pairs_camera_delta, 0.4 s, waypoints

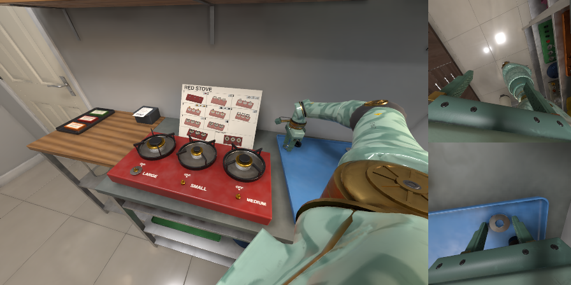R 391 15 758, 0 77 64, 12 -64 76, 53. L -457 242 78, 0 77 64, 76 -42 50, 110. Base. Head -41 40. Camera 519, 0 -77 -64

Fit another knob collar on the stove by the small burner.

R: position x=+0 y=+2 z=+2 rotation rx=+0.1 ry=+0.0 rz=+0.0 grip=-40 | L: position x=+0 y=+0 z=+0 | base forward=+0 left=+0 turn_left=+0.0
